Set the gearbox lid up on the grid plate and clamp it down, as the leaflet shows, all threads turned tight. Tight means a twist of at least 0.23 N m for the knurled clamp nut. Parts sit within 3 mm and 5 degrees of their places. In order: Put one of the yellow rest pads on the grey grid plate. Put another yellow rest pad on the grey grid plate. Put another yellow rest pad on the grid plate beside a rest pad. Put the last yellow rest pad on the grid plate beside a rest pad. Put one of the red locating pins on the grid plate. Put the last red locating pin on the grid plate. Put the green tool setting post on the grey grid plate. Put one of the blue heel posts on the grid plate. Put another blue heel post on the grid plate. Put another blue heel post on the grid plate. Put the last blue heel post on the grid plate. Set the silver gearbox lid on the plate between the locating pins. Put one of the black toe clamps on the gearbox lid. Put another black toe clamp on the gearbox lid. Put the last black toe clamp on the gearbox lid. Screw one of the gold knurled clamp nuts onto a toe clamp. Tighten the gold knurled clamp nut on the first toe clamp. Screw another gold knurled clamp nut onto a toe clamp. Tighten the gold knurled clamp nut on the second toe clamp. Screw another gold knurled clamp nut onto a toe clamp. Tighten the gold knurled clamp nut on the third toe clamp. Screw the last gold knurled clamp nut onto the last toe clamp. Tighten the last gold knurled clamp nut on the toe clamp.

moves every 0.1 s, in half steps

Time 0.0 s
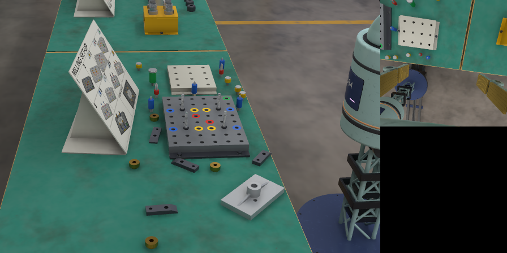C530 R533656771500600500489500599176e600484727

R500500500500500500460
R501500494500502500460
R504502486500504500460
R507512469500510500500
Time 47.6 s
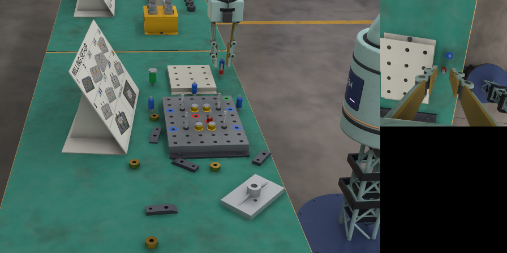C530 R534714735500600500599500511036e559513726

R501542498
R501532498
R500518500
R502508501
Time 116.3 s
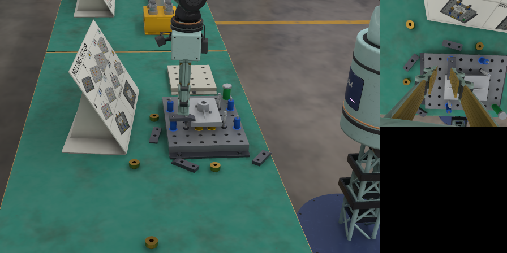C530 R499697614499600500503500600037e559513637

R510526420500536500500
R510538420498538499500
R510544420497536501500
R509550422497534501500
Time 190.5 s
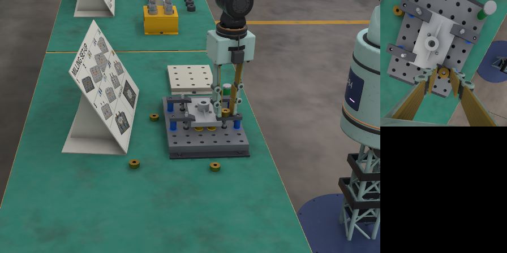C530 R532704626500600500589500545038e564507639

R500500500500422500500
R500500500500422500500
R500500500500420500500
R500500500500420500500
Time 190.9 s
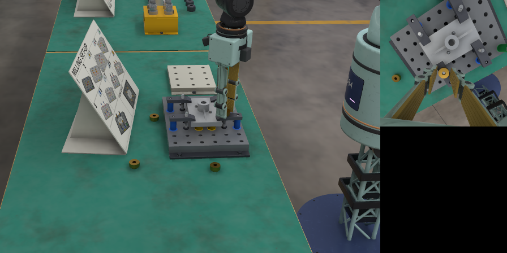C530 R532704626500600500547500588038e564507639

R500500500500422500500
R500500500500422500500
R500500500500420500500
R500500500500420500500
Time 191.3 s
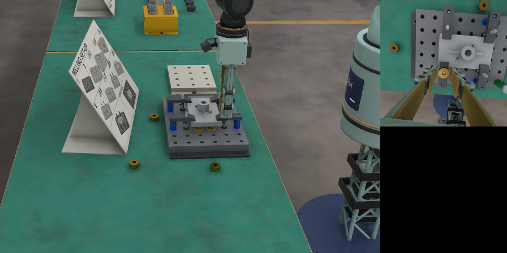C530 R532704625500600500487500599038e564507639

R500500500500422500500
R500500500500422500500
R500500500500420500500
R500498500500420500500
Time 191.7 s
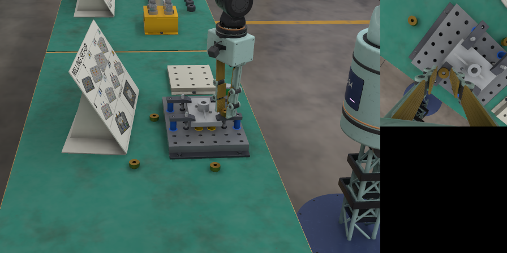C530 R532704625500600500438500578038e564507639

R500498500500420500500
R500500500502422501500
R499500502502422501500
R500500500500422500500
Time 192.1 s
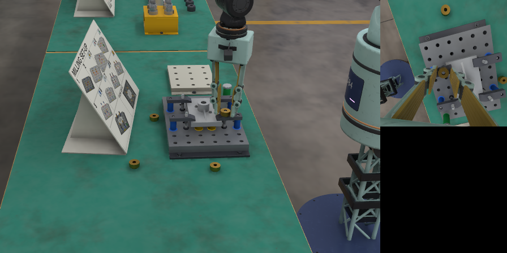C530 R531704626500600500402500520038e565506639

R500500500500420500500
R500500500500436500500
R500500500500470500500
R500500500500494500500
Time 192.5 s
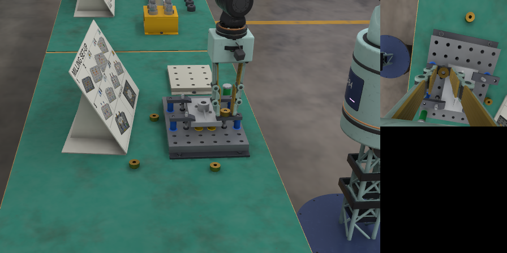C530 R531704626500600500401500483038e565506639

hold
R500500500500500500462
hold
hold
hold
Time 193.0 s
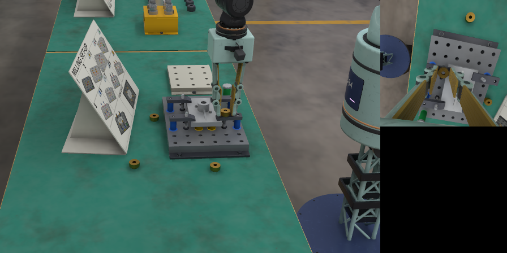C530 R532704626500600500401500483029e565506639

hold
hold
R498500499500516500500
R498502499500548500500
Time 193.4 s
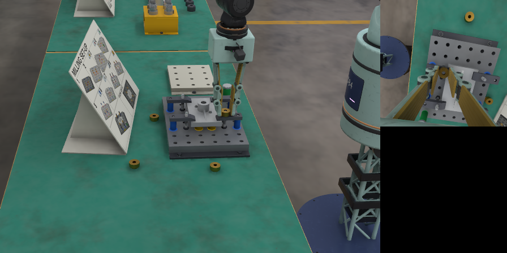C530 R532704626500600500401500488028e565506639

R498502499498572499500
R498504499498580499500
R500506500500580500500
R498506499503580499500
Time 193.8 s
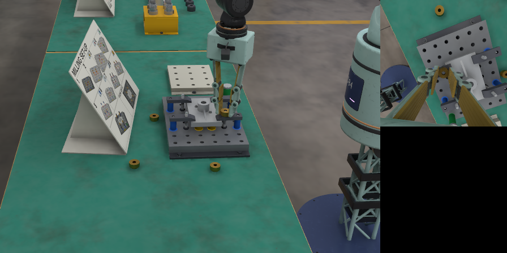C530 R532704626500600499407500538028e564506639

R500506500500580500500
R500506500497580501500
R500506500499582502500
R498506499501582498500
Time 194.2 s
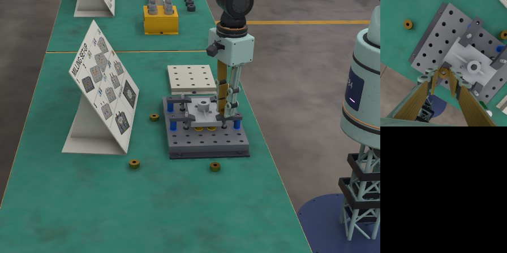C530 R532704626500600499446500584028e564506639

R500506500501580498500
R500506500500580500500
R500506500499580502500
R500506500500580500500
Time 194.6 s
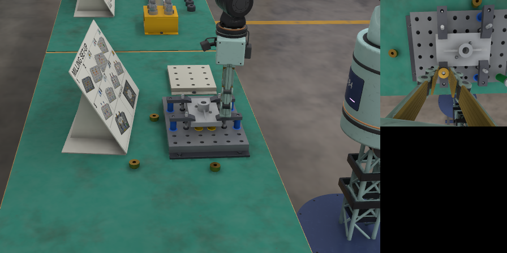C530 R532704626500600500513500599028e564507639

R500506500500580500500
R500506500500580500500
R498506499500582500500
R498506499498582499500
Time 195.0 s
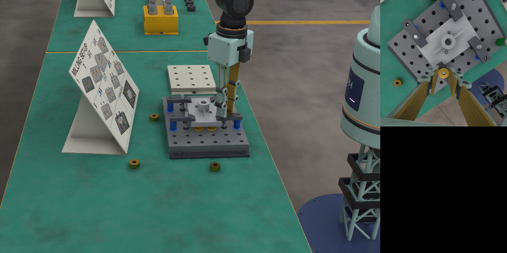C530 R532704626500600500568500574028e564507639

R500506500500582500500
R500504500502584501500
R500504500502584501500
R498504499500582500500
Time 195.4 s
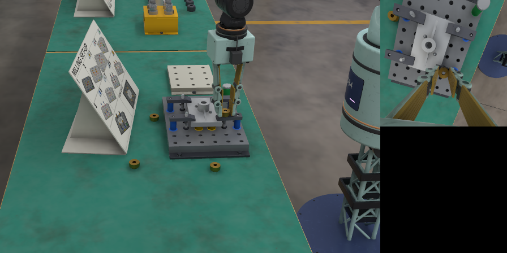C530 R532704626500600500598500521029e564507638

R498504499500582500500
R500502500499582502500
R500502500499582502500
R500502500500582500500
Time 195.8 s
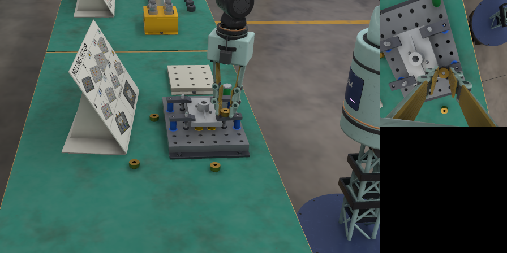C530 R532704626499600500592501460029e564507639

R500502500501582498500
R500500500500578500500
R500500500499552502500
R500500500500520500500
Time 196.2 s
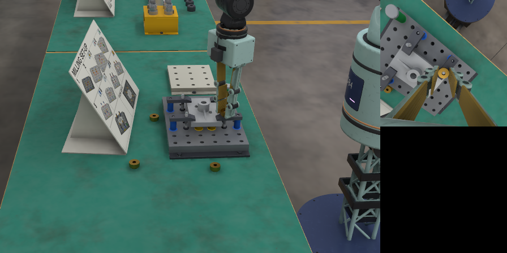C530 R532704626499600500559500420029e564507639

hold
hold
R500500500500500500510
R500500500500500500509
